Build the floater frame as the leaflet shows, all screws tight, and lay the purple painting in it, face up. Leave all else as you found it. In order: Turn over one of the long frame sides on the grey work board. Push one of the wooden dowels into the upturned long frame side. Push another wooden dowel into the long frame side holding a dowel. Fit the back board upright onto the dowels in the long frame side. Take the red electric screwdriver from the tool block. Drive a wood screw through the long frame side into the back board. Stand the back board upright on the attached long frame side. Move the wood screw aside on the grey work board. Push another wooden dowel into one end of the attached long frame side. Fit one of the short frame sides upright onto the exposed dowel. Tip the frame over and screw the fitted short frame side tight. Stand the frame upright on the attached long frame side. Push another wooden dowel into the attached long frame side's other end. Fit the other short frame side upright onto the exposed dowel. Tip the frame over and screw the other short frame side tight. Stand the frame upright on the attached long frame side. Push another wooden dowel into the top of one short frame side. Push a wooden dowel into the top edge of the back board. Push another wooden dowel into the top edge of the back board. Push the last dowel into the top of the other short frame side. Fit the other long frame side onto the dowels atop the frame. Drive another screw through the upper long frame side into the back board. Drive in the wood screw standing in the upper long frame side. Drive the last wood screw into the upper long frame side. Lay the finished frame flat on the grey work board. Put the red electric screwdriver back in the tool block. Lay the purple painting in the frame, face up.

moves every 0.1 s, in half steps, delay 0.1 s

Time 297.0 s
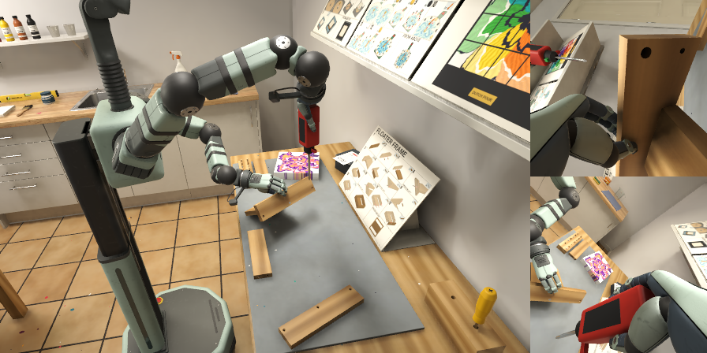C531 R519582450503600506504494600031t493517600i520556605m506565606r488561602e451547421 L504658483578562510444560557012t512474604i518451606m504449605r490457600e434633562

L525520500511484512500e511486467
R495496503500500500500 L522518504511482512500e508492468
Ri496476489 L519518510510482510500
L517518514508480511500
L517518516508480511500
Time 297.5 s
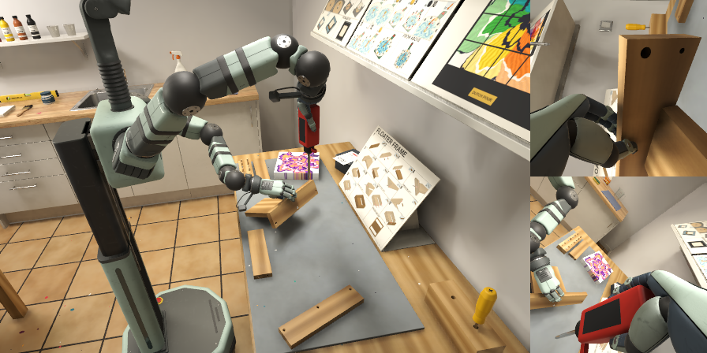C531 R519582450503600506504494600031t493517600i520556604m506565606r488561602e451547422 L511665485568568528430548553012t512474604i518451606m504449605r490457600e437630554

L517518518508480511500
L516518521507480510500t508462478r500501500e499500469
L511516524506480511500e499500473
L506514528506480511500
L503516530505480509500
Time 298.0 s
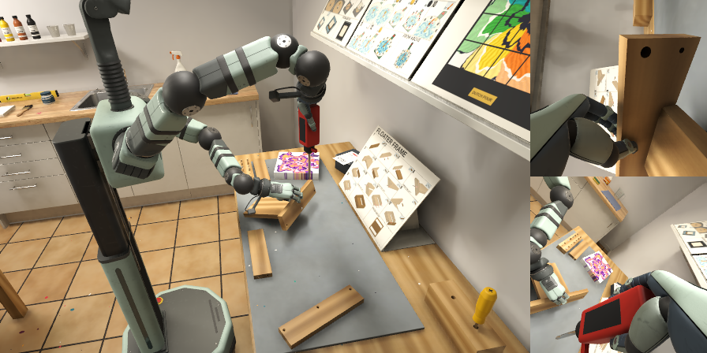C531 R519582450503600506504493600031t492517600i519556604m506564606r488561602e451547422 L516670490554571544417537542012t513474604i518451606m504449605r490457600e436631547

L501514531505478509500
L499512532503478510500
L496512531503478510500
L491514534503478510500
L486512533502478508500
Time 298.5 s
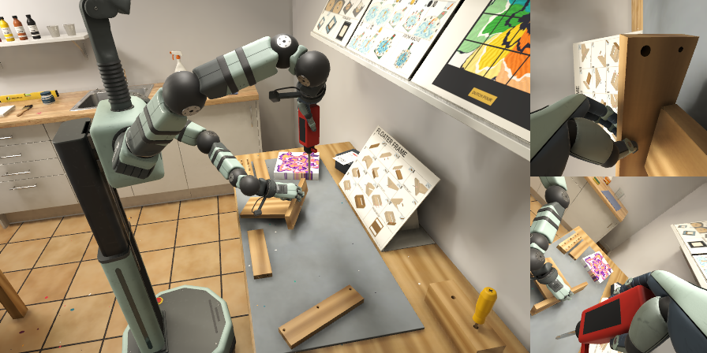C531 R519582450503600506504493600031t492517600i519556604m506564606r488561602e451547422 L516675499538573556407527526012t513474604i518451606m504449605r490457600e435633542

L480510534501478506500
L477508533501478506500
Rt523548477 L471506531502476504500
L466502530501474502500
L465500528500476500500
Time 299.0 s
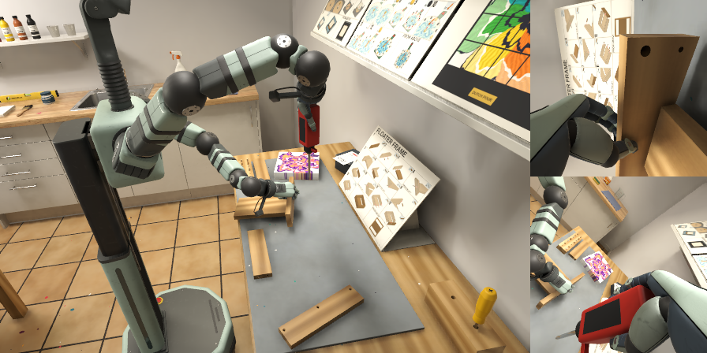C531 R519582450503600506504494600031t493517600i519556605m506565606r488561602e451547422 L511679508521574564403522507012t513474604i518450606m504449605r490457600e434634542

L466500530500476500500
L464502531500476500500
L463502529500476500500
L469500523500480500500
L477498517500484500500
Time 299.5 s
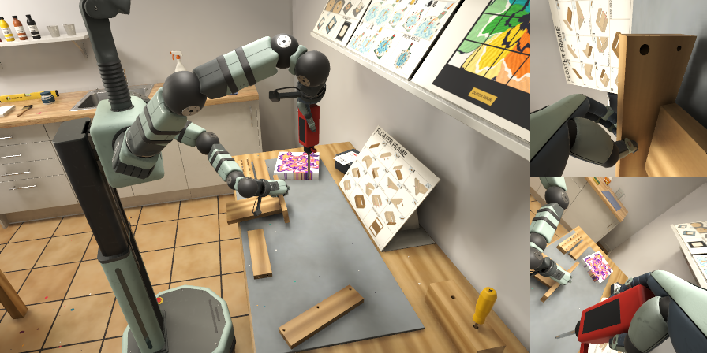C531 R519582450503600506504493600031t493517600i519556605m506565606r488561602e451547422 L502680515507574567403522487012t513474604i518450606m504449605r490458600e434635544

L486498508
hold
L496496500
hold
hold
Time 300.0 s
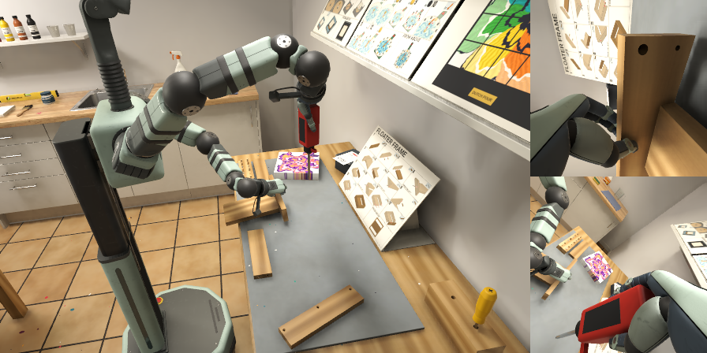C531 R519582450503600506504493600031t493517600i519556605m506565606r488561602e451547422 L500680516504574567404521482012t513474604i518450606m504449605r490458600e434635544

L496496502
hold
hold
hold
L498498501
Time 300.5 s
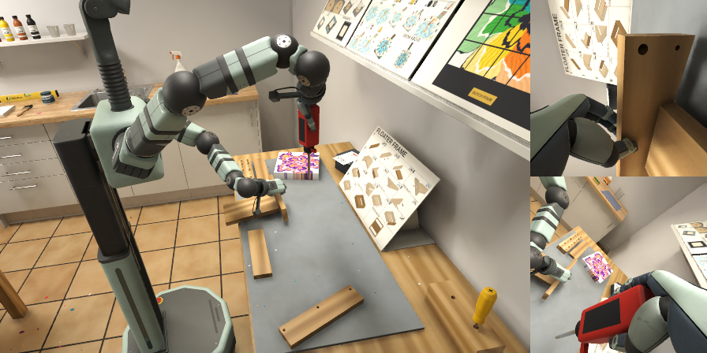C531 R519582450503600506504493600031t493517600i519556605m506565606r488561602e451547422 L500680516504574567404521482012t513474604i518450606m504449605r490458600e434635545

L498500501499498503500
L500504500498500505500
L500504500498500505500t507462479i498526487r500501500
L500504500498500505500
L499504498
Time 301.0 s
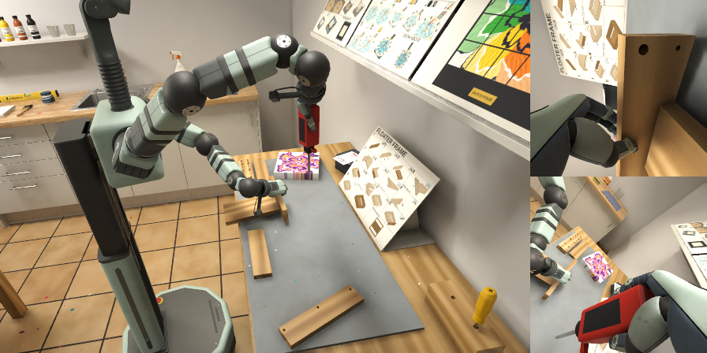C531 R519582450503600506504494600031t493517600i519556605m506565606r488561602e451547422 L501682516501575566403518481012t513474604i518450606m504449605r490458600e433635543

L499502498500500504500
L498500501
L498500501
hold
hold
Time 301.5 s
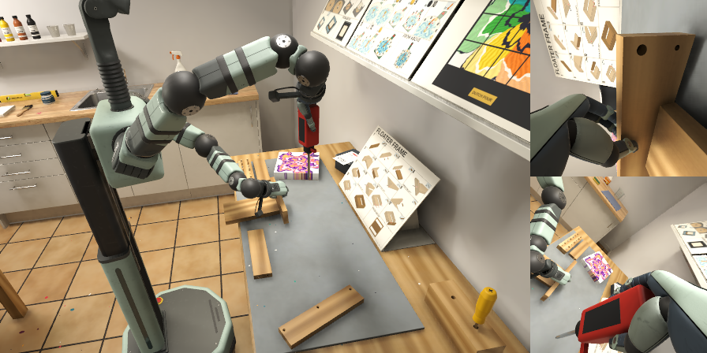C531 R519582450503600506504493600031t493517600i519556605m506565606r488561602e451547422 L501683516499575566403515482012t513473604i519450606m504448605r490459600e433636542

hold
Lt505472488i498519492m500508497
Lt502491498i499506498m500503499
Lt500501500i501500500m500499500
Li502499500r500499500
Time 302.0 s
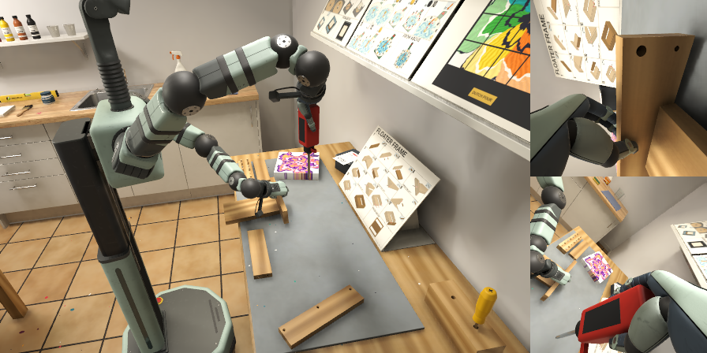C531 R519582450503600506504493600031t493517600i519556605m506565606r488561602e451547422 L501683516499575566403515482013t513475605i517450606m504448606r490459600e433636542

Lm500499500r500498500
Lt501500500i500499500m500499500
Lt501502499i500497499m500497499r500496500
Lt500506499i499492499m500493499r500489501
Lt500508500i499489499m499489499r499484502
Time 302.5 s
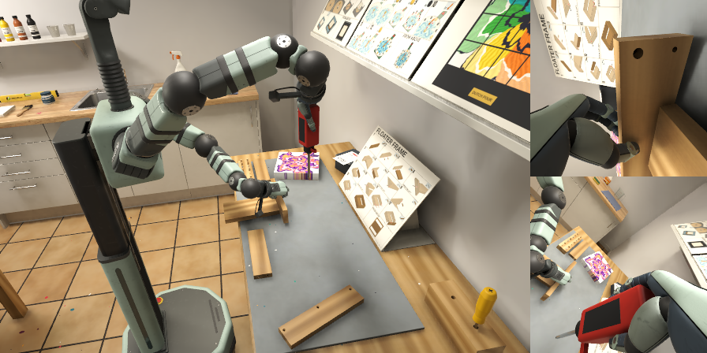C531 R519582450503600506504493600031t493517600i519556605m506565606r488561602e451547422 L501683516499575566403515482019t514477604i519446606m504445605r490455600e433636541

Lt499507500i499491500m499491500r500487502
Li499496500m499496500r500490501
Lm500501500
Lm500502500r500496500
hold
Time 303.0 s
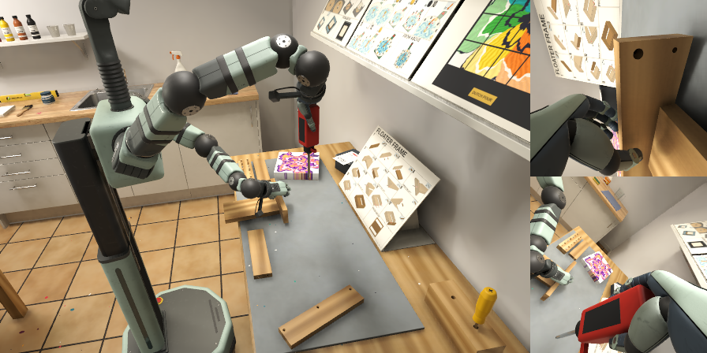C531 R519582450503600506504493600031t493517600i519556605m506565606r488561602e451547422 L501683516499575566403515482035t513484604i517437605m503436605r490438602e433636541

hold
Rt522548477i497475488m497479492r501492498 L497478486t500499500
L498460471497500499500t500501500i500498500m500498500r500498500
L503456471493506495500
Ri495477490 L507464483487514489500i500499500
L512476496481522485500
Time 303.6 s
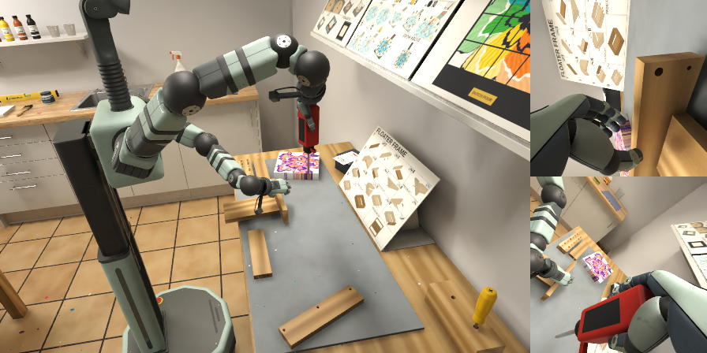C531 R519582450503600506504493600032t494516600i522556604m505565606r487560601e451547422 L502677511501576564403516483036t513485604i517436605m503436605r490436602e434634540

Ri494480491 L513486507477524483500
Rt521549477i491487495m499478492 L507492508476524481500
Ri491485494 L498496505474524482500
Ri493480491 L492500502474526482500e481522558
Rt520547477i494476489 L488502502474526485500e476524556
